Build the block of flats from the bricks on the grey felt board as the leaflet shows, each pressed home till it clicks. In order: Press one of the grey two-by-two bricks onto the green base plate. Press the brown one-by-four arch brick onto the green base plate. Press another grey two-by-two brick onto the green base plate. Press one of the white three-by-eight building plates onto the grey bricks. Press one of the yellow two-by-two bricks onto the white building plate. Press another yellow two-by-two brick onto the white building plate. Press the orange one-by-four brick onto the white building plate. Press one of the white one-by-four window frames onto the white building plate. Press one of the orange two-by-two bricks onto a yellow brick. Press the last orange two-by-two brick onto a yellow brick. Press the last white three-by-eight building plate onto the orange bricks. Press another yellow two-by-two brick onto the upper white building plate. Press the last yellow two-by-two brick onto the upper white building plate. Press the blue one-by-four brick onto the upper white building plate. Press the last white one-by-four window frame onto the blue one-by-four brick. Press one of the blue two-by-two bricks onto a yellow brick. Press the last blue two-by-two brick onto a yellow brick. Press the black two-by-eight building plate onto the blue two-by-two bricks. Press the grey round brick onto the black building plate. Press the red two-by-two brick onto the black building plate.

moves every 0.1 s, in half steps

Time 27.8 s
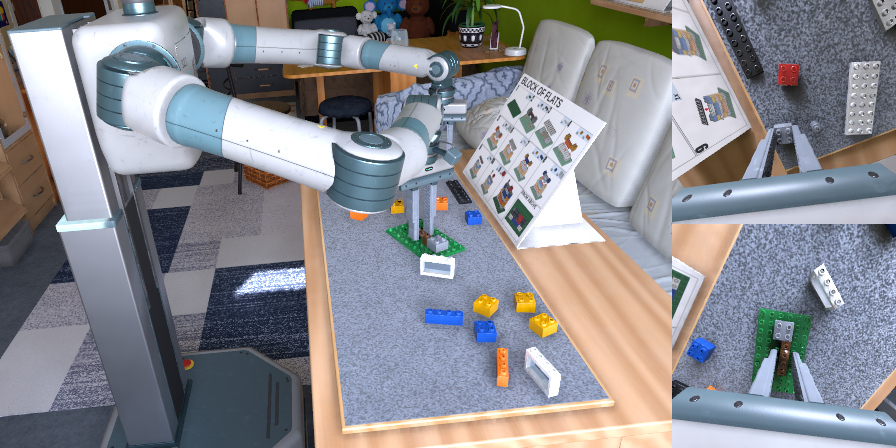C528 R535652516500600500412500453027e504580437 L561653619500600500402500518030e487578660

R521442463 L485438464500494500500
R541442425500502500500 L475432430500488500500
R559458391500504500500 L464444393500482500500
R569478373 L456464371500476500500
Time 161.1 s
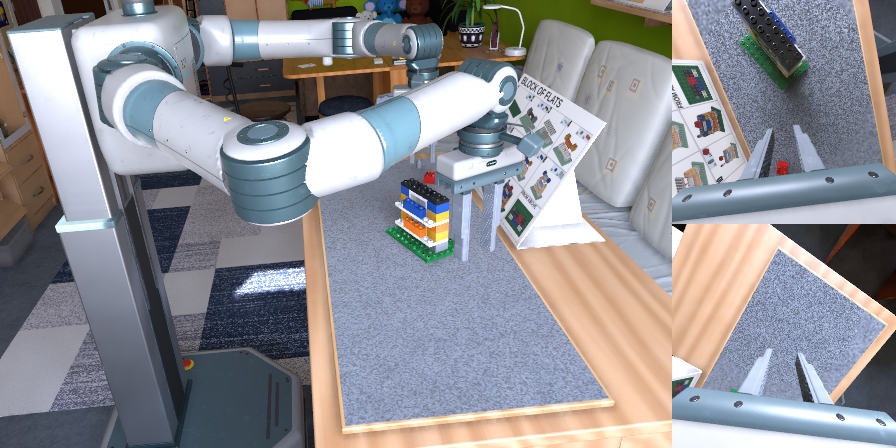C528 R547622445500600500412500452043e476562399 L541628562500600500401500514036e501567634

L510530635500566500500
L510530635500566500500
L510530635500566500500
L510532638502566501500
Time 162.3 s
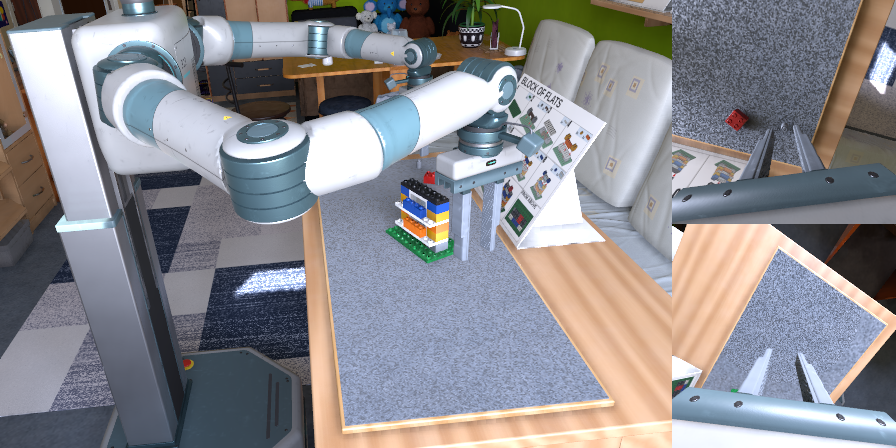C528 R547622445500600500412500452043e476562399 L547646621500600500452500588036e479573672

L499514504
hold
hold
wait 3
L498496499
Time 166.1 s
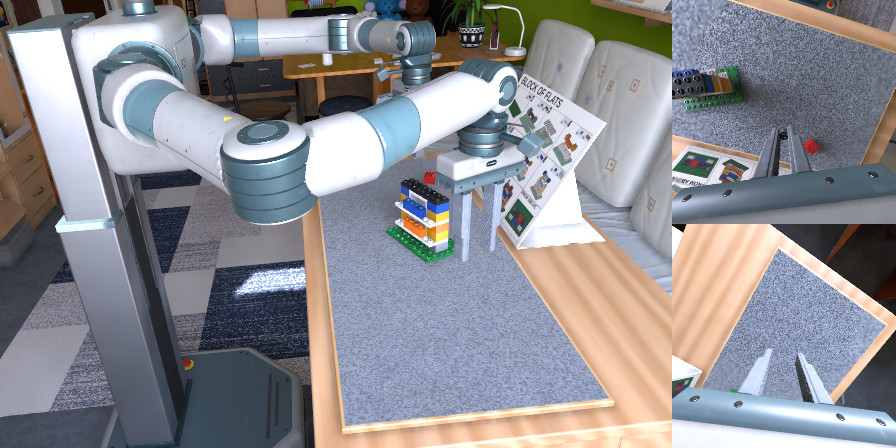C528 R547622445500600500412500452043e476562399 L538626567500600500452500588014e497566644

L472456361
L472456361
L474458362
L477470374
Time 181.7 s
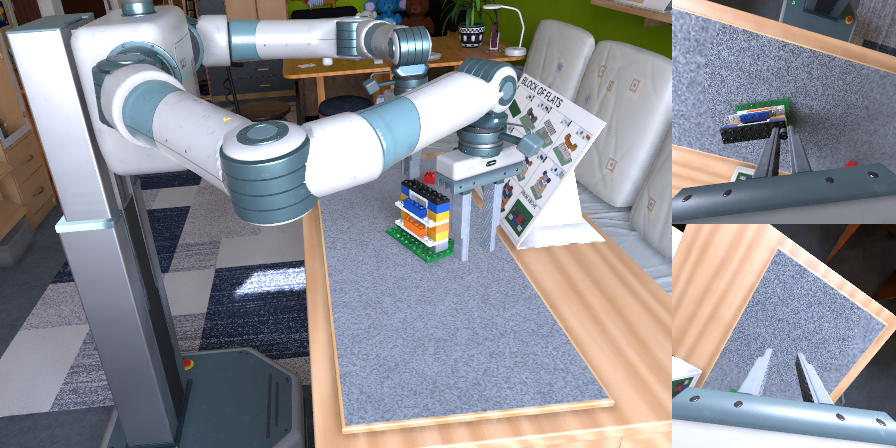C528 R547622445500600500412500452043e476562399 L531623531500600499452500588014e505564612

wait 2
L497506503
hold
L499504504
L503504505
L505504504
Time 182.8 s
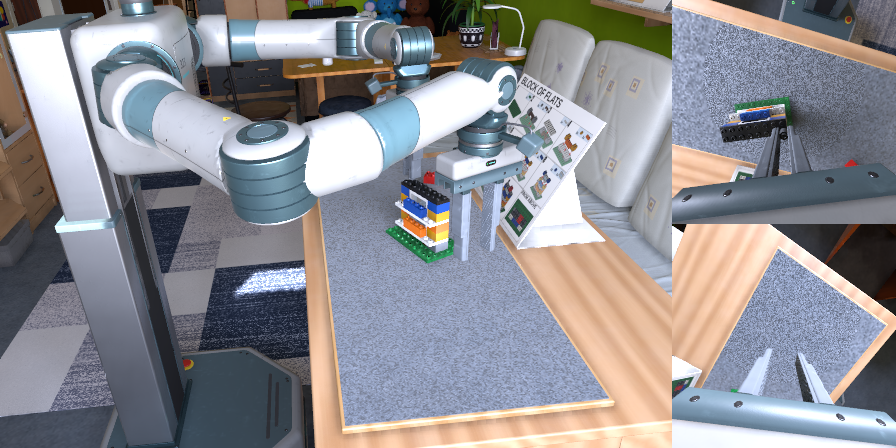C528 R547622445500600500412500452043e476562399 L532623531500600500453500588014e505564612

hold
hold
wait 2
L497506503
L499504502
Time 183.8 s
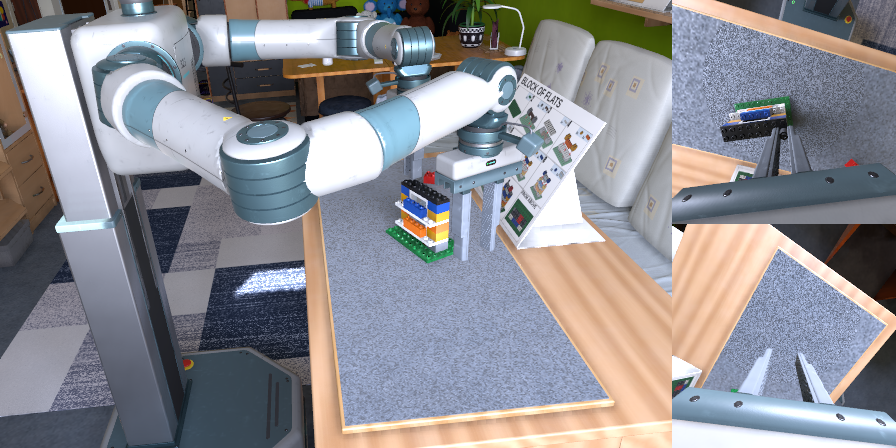C528 R547622445500600500412500452043e476562399 L532623531500600500452500588014e506563611

L499504494
L498504493
hold
L494504495
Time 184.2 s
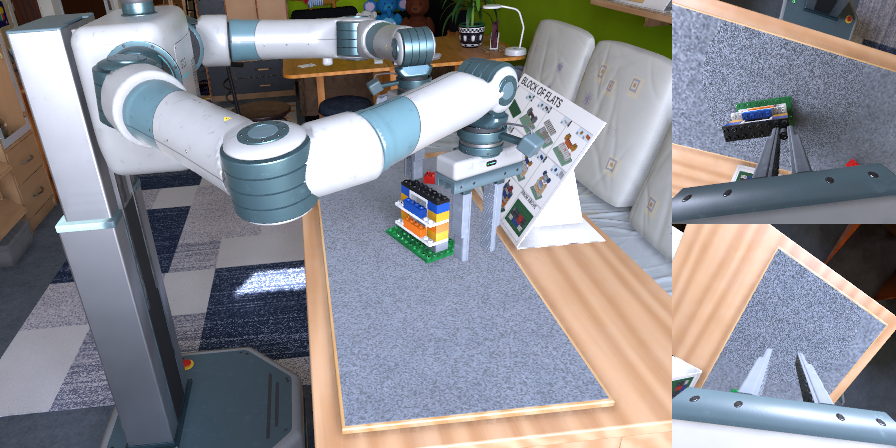C528 R547622445500600500412500452043e476562399 L533623530500600500452500588014e506563610

L493504496
L491504498
L491506498
L490504500
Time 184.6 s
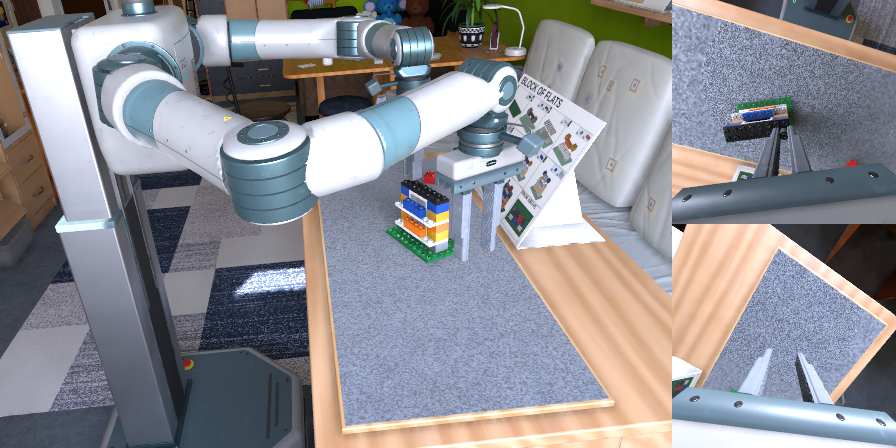C528 R547622445500600500412500452043e476562399 L532623530501600500452500588014e506563610

L490504500
L490504500
L492506504
hold
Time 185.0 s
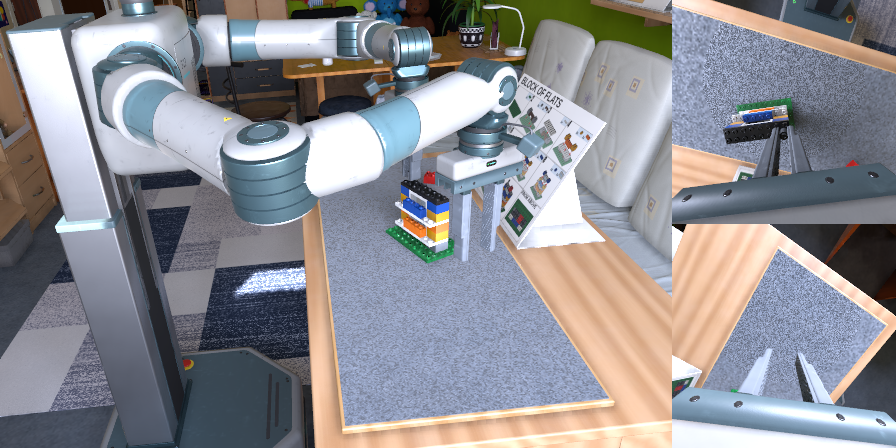C528 R547622445500600500412500452043e476562399 L531623529501600500452500588014e506563610

L492504506
L494504508
L494506511
hold
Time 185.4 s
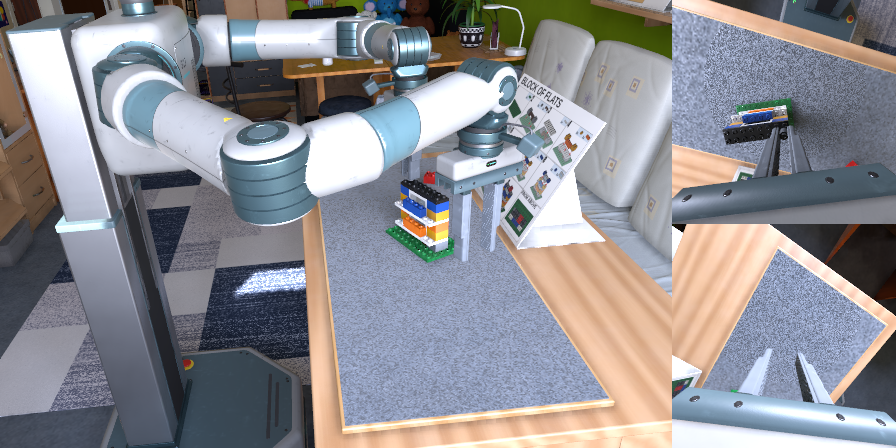C528 R547622445500600500412500452043e476562399 L531623530501600500452501588014e506563611

L495506509
L498506509
L500504510
L502506510
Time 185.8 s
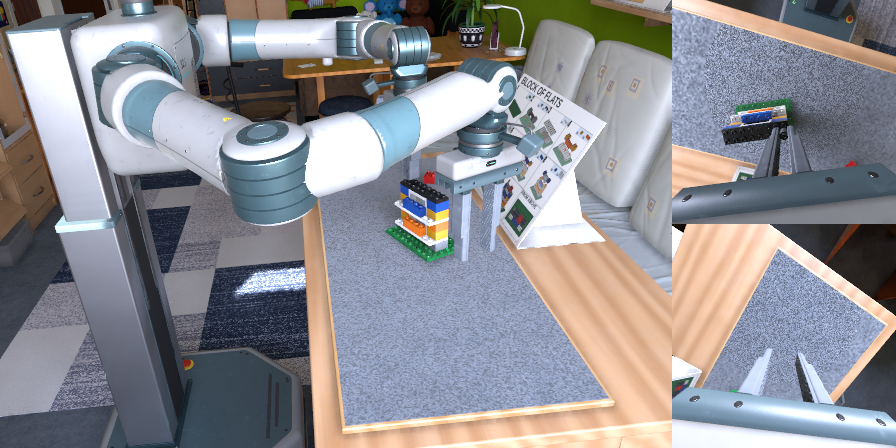C528 R547622445500600500412500452043e476562399 L531623530500600500452501588014e505564612

hold
L497504503
hold
hold
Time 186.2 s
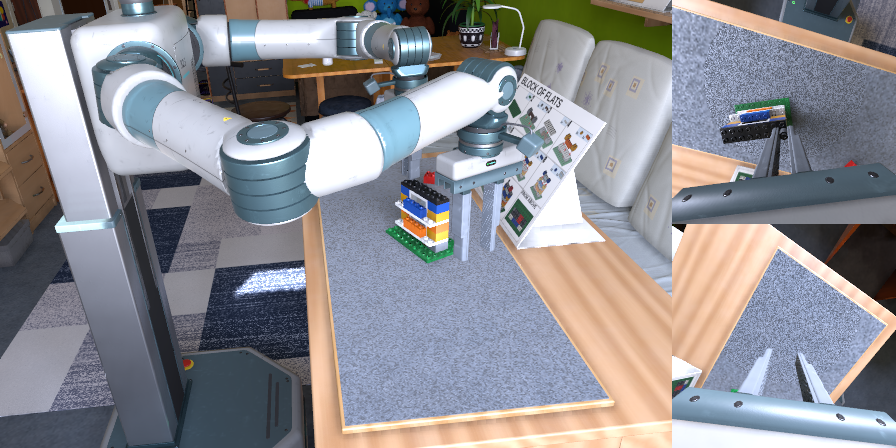C528 R547622445500600500412500452043e476562399 L531623531500600500452500588014e505563612

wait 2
L499506502
L503504500
hold
L504504498
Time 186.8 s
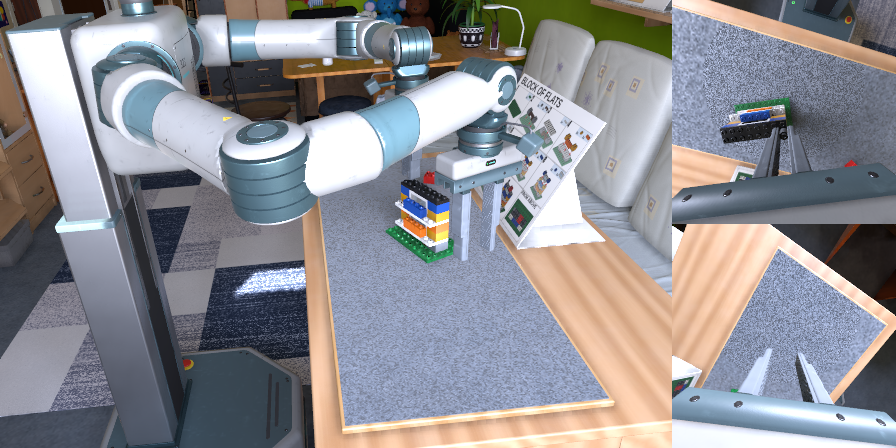C528 R547622445500600500412500452043e476562399 L532623531500600500452500588014e506563611

L501506498
L501506498500504500500
L498504499
hold
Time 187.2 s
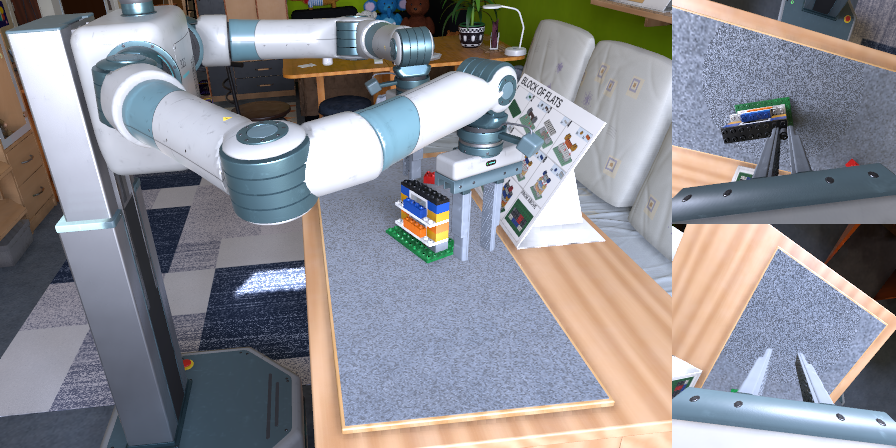C528 R547622445500600500412500452043e476562399 L532623530500600501454499589014e506563611

L497504500498496499500
L498504499498494499500
hold
L496504499500502500500
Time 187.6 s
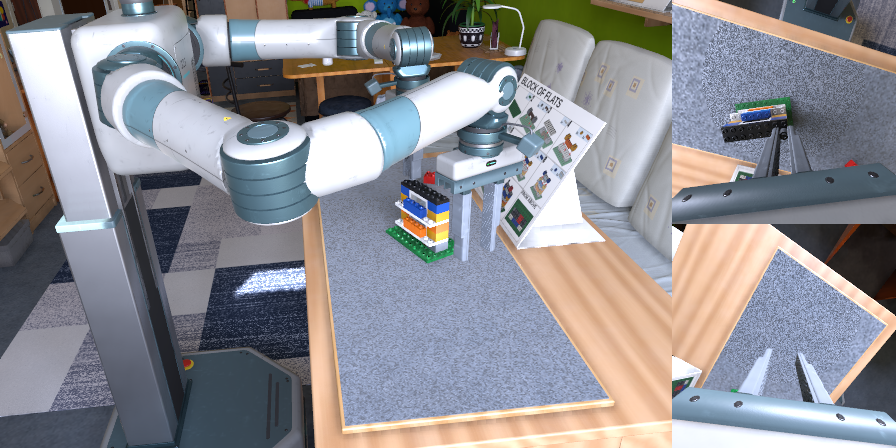C528 R547622445500600500412500452043e476562399 L532623530500600500452500588014e506563611

L494504501500508500500
L497504500499506502500
L497504500497498500500
L494504501497492500500
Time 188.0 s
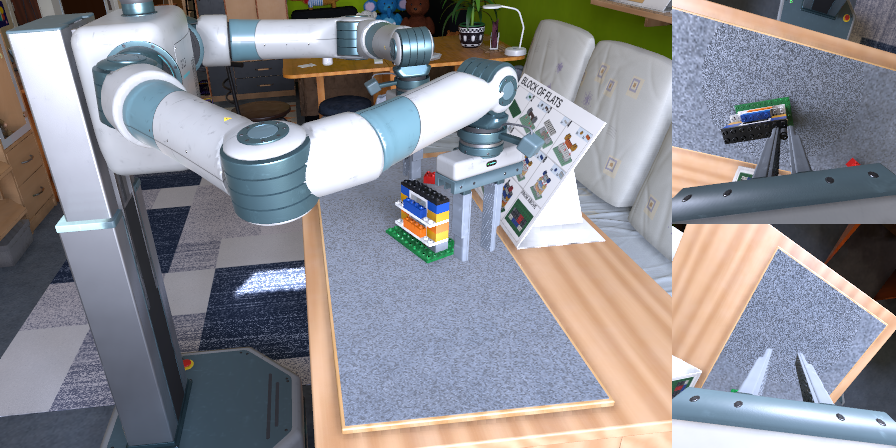C528 R547622445500600500412500452043e476562399 L532623530500600500454500589014e506563611

hold
L496506502500502500500
L497504503500508500500
hold
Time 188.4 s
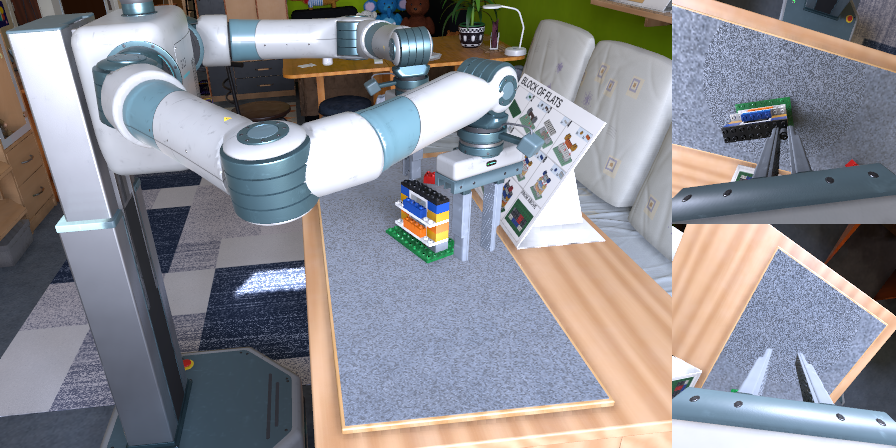C528 R547622445500600500412500452043e476562399 L532623530501600500453500588014e506563611

L497504503499500502500
L499504502499492502500
hold
L499506502500498500500
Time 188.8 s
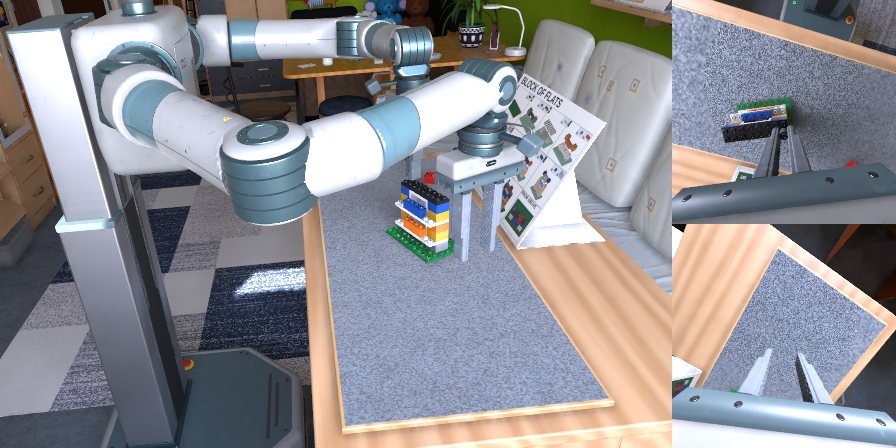C528 R547622445500600500412500452043e476562399 L532623530500600500452500588014e506563611

L499506502500506500500
L499504502
L497504500500502500500
L497504500500494500500
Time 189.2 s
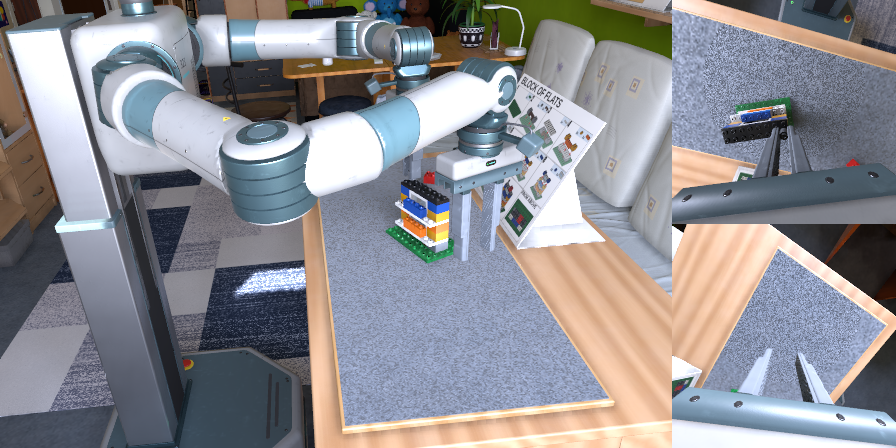C528 R547622445500600500412500452043e476562399 L532623530500600500454500589014e506563611

hold
L497506500500498500500
L496504502500504500500
L493504502500508500500
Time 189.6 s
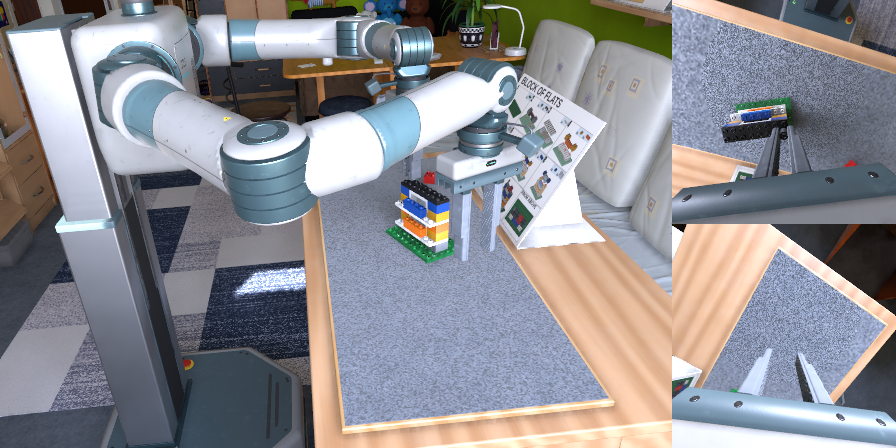C528 R547622445500600500412500452043e476562399 L532623530500600500452500588014e506563611

L495504503500504500500
L495504503500496500500
L496504505499492502500
L496506505499496502500
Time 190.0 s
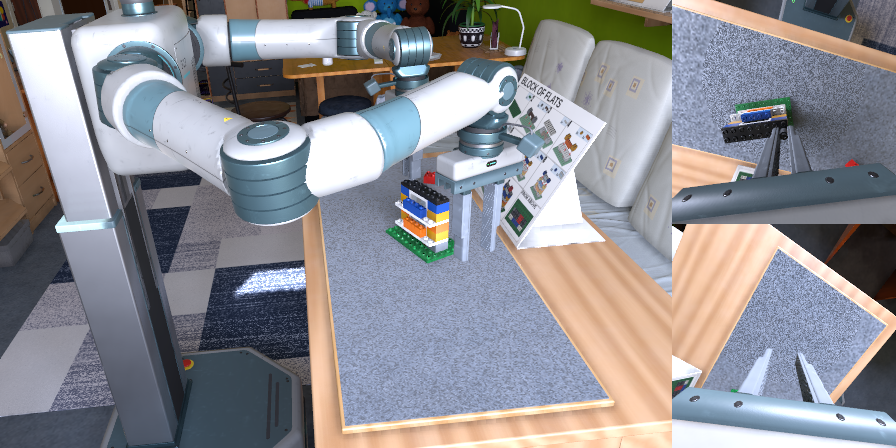C528 R547622445500600500412500452043e476562399 L532623530501600500452500588014e506563611

L496504507499502502500
L498504506500508500500
L501506506500506500500
L500506503502498501500
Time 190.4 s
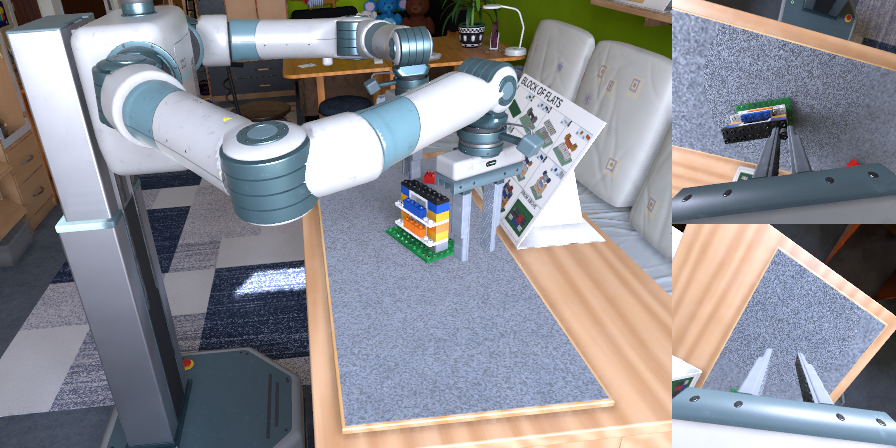C528 R547622445500600500412500452043e476562399 L532623530500600499454501589014e506563612

L502504504502492501500
hold
L502506501500500500500
L501504498500506500500
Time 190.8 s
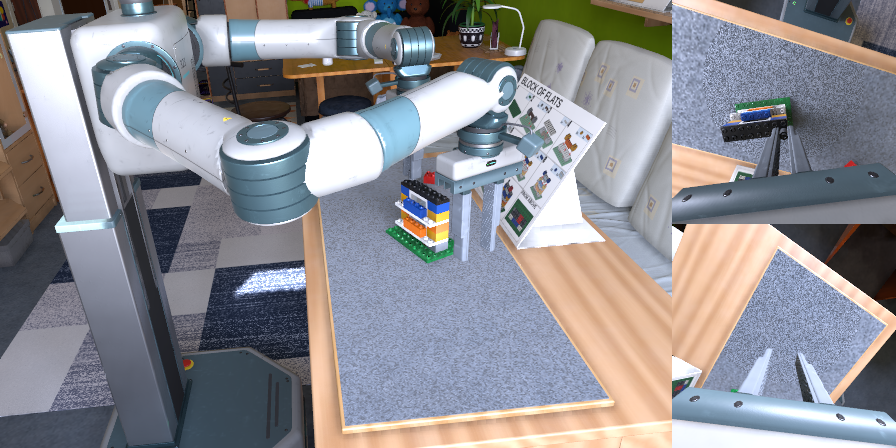C528 R547622445500600500412500452043e476562399 L532624531499600500452500588014e506563611

L497502500
L496500502500504497500
L495502503
L495504503
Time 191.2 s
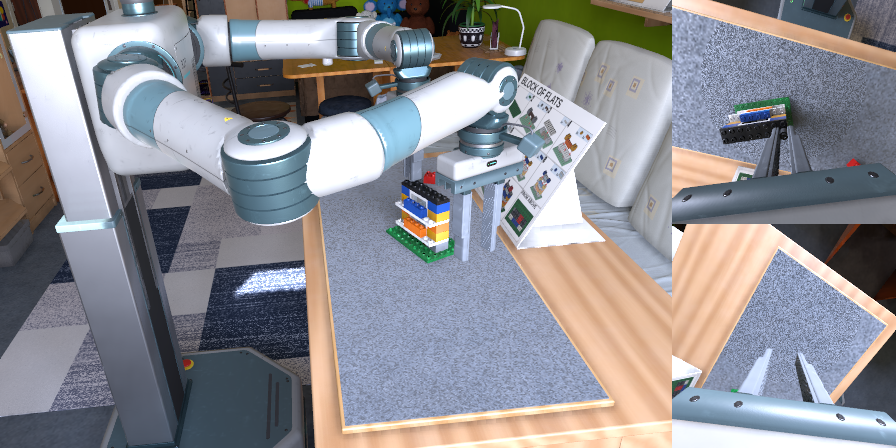C528 R548622445500600500412500452043e476562399 L532624531500600500454500589014e506564611

L496506505
L497508503
L497510503
hold
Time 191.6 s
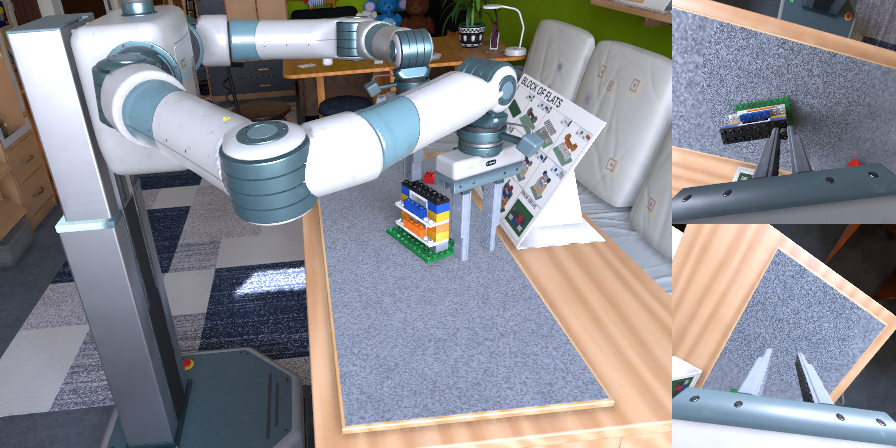C528 R547622445500600500412500452043e476562399 L532625531501600500454500589014e506564611

L497512503
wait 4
L499498502500500500500
hold
hold
hold
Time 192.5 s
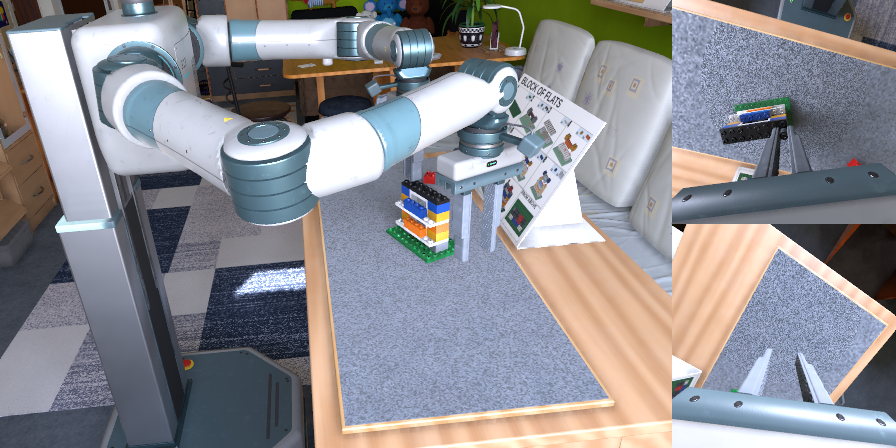C528 R548622445500600500412500452043e476562399 L532625531500600500454500589014e506564611

hold
L499508502498498499500
L499516502500496500500
L499516502500496500500
hold
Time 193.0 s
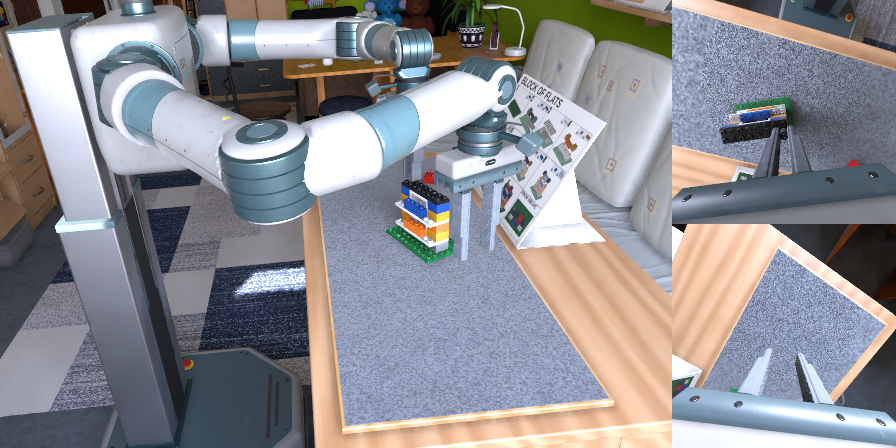C528 R547622445500600500412500452043e476562399 L532625531500600500453500588014e506564611

L499518502500498500500
hold
hold
L499508502
L499500502
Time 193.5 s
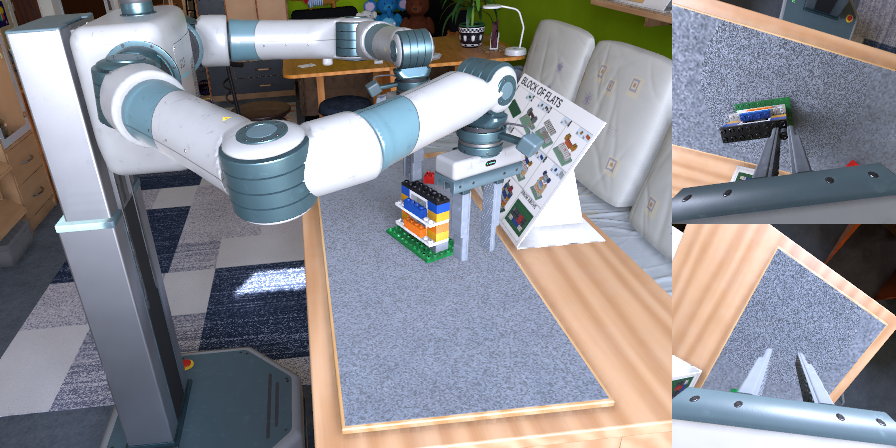C528 R547622445500600500412500452043e476562399 L532625531500600500453500588014e506564611

hold
L497498503500500500513
hold
hold
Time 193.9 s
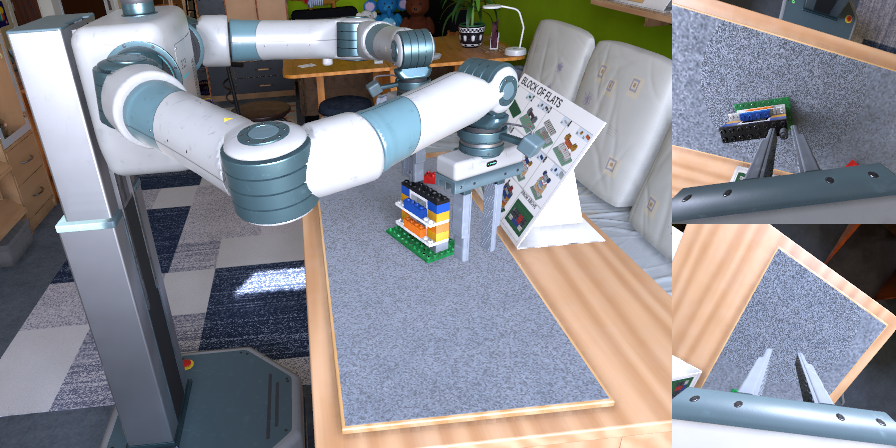C528 R548622445500600500412500452043e476562399 L532625531500600500453500588027e506564611

hold
L499494502
L499476502
L499456507498498499500
L508446538498492499500
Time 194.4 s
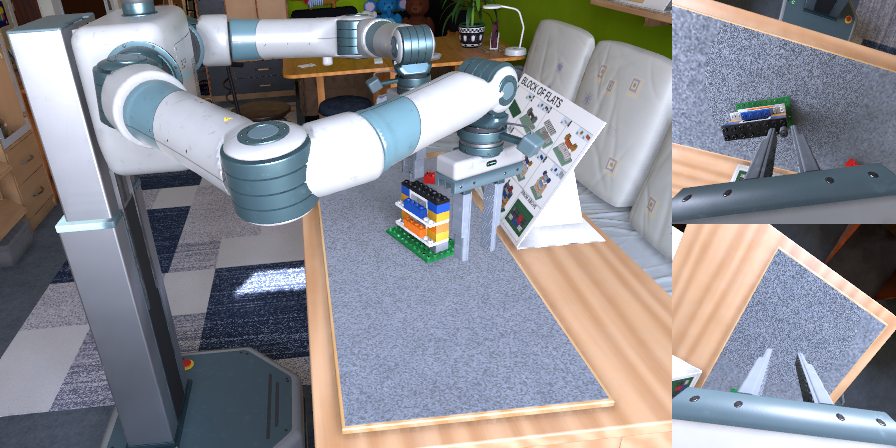C528 R548622445500600500412500452043e476562399 L532622531500600500452500588027e506562611

L519452575500484500500
L531486614500474500500
L535524633500466500500
L538552640500458500500
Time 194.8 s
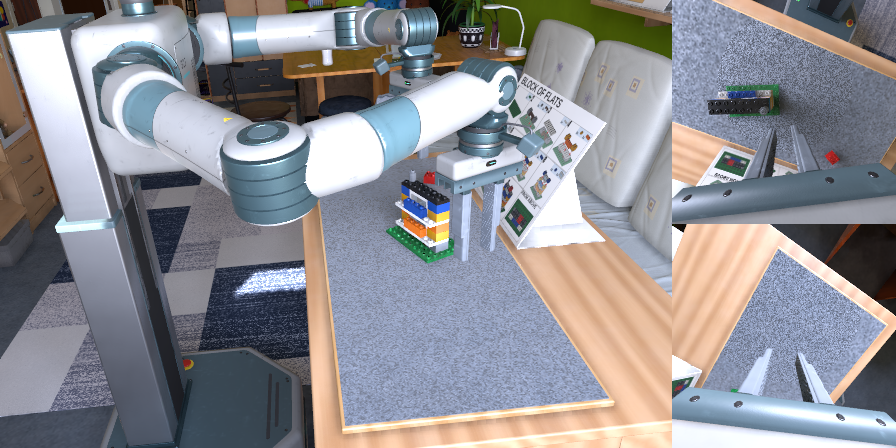C528 R547622445500600500412500452043e476562399 L537618547501600500441501581027e504560625

L539564638500454500525
L539564636500452500500
L537566637500452500500
L539566638500454500500
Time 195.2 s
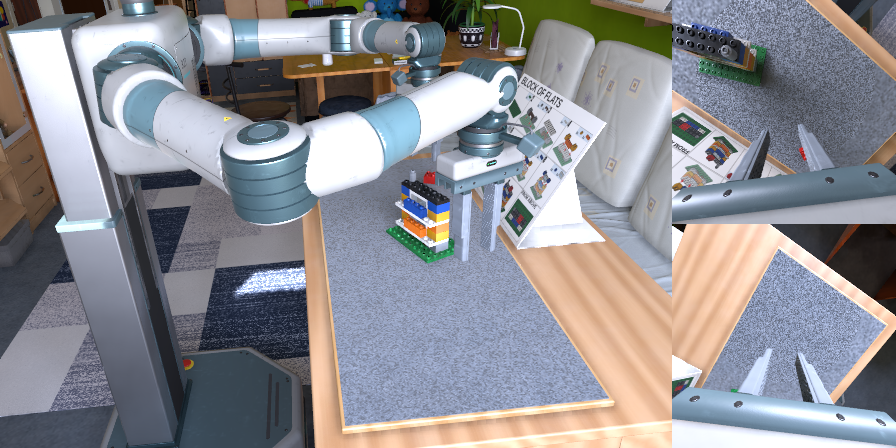C528 R548622445500600500412500452043e476562399 L544629570500600500421501561052e498567642

L537566637500456500500
L535564625500462500500
L528562604501470498500
L518558569501480498500
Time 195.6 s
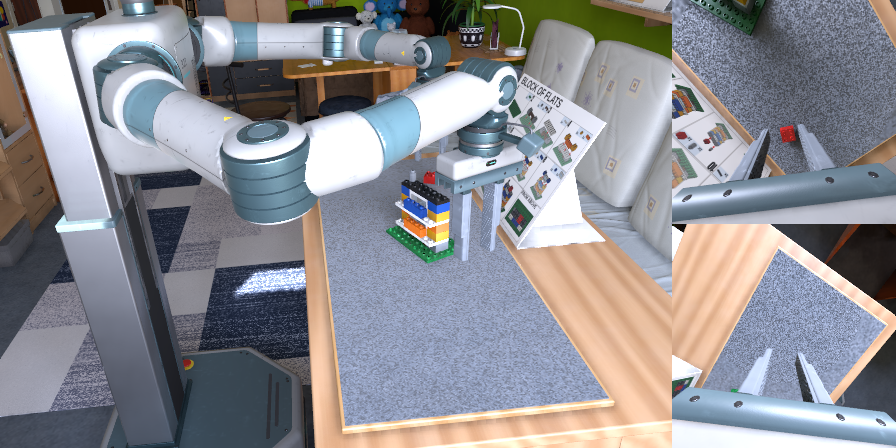C528 R547622445500600500412500452043e476562399 L551641592500600499409500541052e492572654

L508550538
L501532514
hold
hold
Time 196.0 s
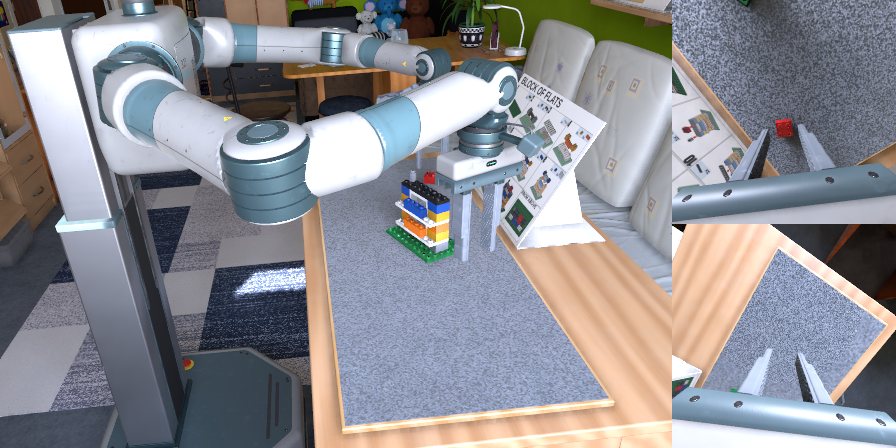C528 R548622445500600500412500452043e476562399 L552647596500600500407500537052e490576656

hold
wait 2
L497514500500498500500
L496530502
L496540502
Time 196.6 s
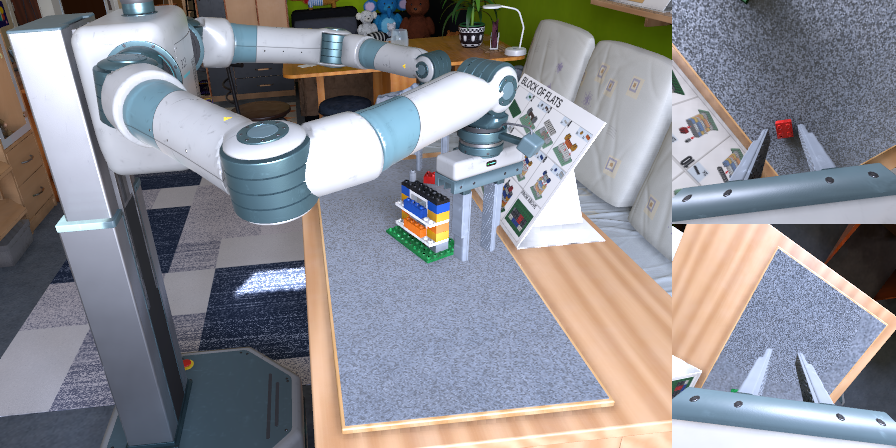C528 R547622445500600500412500452043e476562399 L552650596500600500407500536052e490577655

L497534500
L497522500
hold
hold
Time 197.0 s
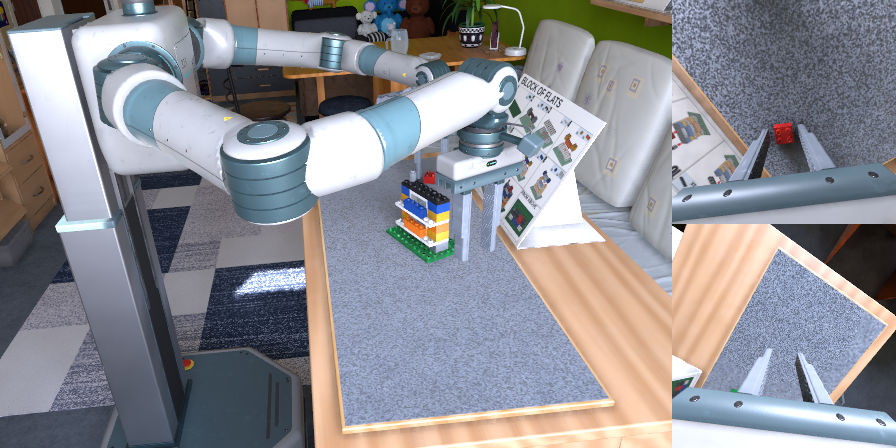C528 R548622445500600500412500452043e476562399 L552655596500600500407500536052e490580655

L497498500500500500460
L497498500500500500460
L499498502500500500460
L499498502500500500490
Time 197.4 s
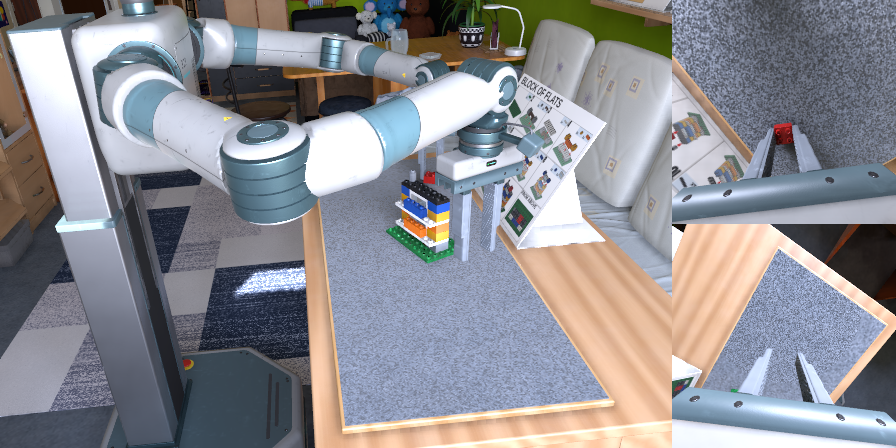C528 R548622445500600500412500452043e476562399 L552655596500600500407500536030e490580655

L499498502500500500490
L497498500500500500490
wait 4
L497478503
L497452500
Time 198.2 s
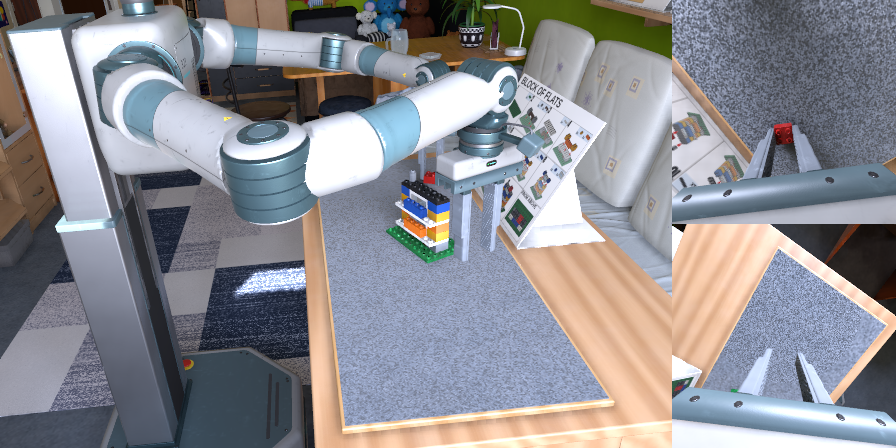C528 R548622445500600500412500452043e476562399 L552654596500600500407500536030e490579655

L496416486500494500500
L491394467500488500500
L486392432500478500500
L482404402500470500500
